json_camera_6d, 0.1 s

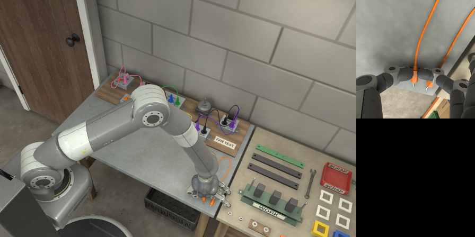R 117 347 1388, 4 65 76, 99 6 -10, 5, tips 0 -16 157, 30 106 171, 0 12 160, -30 106 171. Base. Camera 1289, 6 -64 -77
{"arm": {"position": [0.117, 0.347, 1.388], "rotation": [0.110, -0.762, 0.638, 0.993, 0.057, -0.103], "gripper": 0.005, "thumb": [0.000, -0.016, 0.157], "index": [0.030, 0.106, 0.171], "middle": [0.000, 0.012, 0.160], "ring": [-0.030, 0.106, 0.171]}, "base": [0.000, 0.000, 0.000]}

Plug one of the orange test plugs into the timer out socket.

{"arm": {"position": [0.117, 0.342, 1.383], "rotation": [0.110, -0.762, 0.638, 0.993, 0.057, -0.103], "gripper": 0.000, "thumb": [0.000, -0.008, 0.153], "index": [0.030, 0.100, 0.174], "middle": [0.000, -0.001, 0.152], "ring": [-0.030, 0.099, 0.174]}, "base": [0.000, 0.000, 0.000]}
